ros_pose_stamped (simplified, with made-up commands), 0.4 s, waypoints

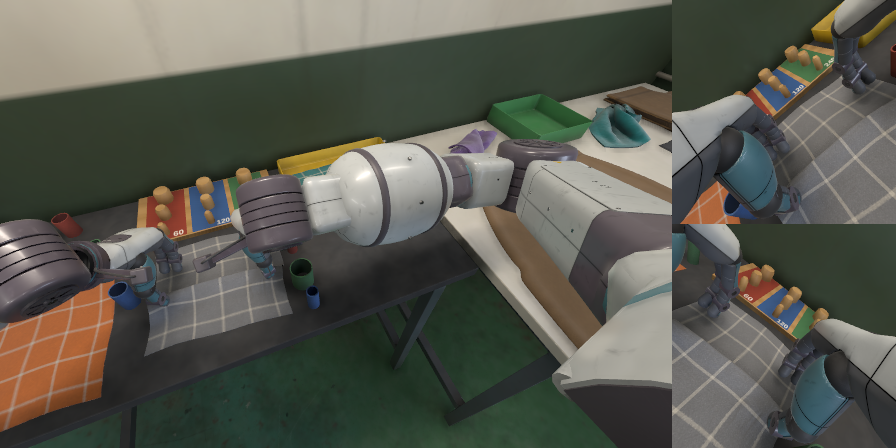R 586 -90 44, 0 0 -100, 100 -5 0, 51, tips 21 22 153, 30 94 155, 6 93 154. L 631 84 42, -1 -1 -100, -92 39 1, 51, tips 21 -23 153, 30 -94 155, 6 -94 154. Head -32 49. Camera 219 -41 531, 56 -35 -75, -52 -85 0
right_pose: {position: {x: 0.5855, y: -0.0900, z: 0.0444}, orientation: {x: -0.725, y: -0.689, z: 0.000, w: 0.002}}
right_gripper: {position: 0.0507}
right_thumb: {thumb_x: 0.0208, thumb_y: 0.0225, thumb_z: 0.1528}
right_index: {index_x: 0.0302, index_y: 0.0937, index_z: 0.1547}
right_middle: {middle_x: 0.0056, middle_y: 0.0934, middle_z: 0.1545}
left_pose: {position: {x: 0.6308, y: 0.0839, z: 0.0418}, orientation: {x: 0.550, y: -0.835, z: 0.000, w: 0.008}}
left_gripper: {position: 0.0509}
left_thumb: {thumb_x: 0.0210, thumb_y: -0.0225, thumb_z: 0.1531}
left_index: {index_x: 0.0302, index_y: -0.0939, index_z: 0.1546}
left_middle: {middle_x: 0.0057, middle_y: -0.0938, middle_z: 0.1545}
head: {pan: -0.550, tilt: 0.849}

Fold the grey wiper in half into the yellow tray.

right_pose: {position: {x: 0.5853, y: -0.0898, z: 0.0272}, orientation: {x: -0.724, y: -0.689, z: 0.000, w: 0.002}}
right_gripper: {position: 0.0508}
right_thumb: {thumb_x: 0.0209, thumb_y: 0.0226, thumb_z: 0.1529}
right_index: {index_x: 0.0304, index_y: 0.0935, index_z: 0.1550}
right_middle: {middle_x: 0.0055, middle_y: 0.0934, middle_z: 0.1544}
left_pose: {position: {x: 0.6309, y: 0.0839, z: 0.0260}, orientation: {x: 0.551, y: -0.835, z: 0.000, w: 0.007}}
left_thumb: {thumb_x: 0.0211, thumb_y: -0.0226, thumb_z: 0.1532}
left_index: {index_x: 0.0303, index_y: -0.0937, index_z: 0.1550}
left_middle: {middle_x: 0.0057, middle_y: -0.0939, middle_z: 0.1544}
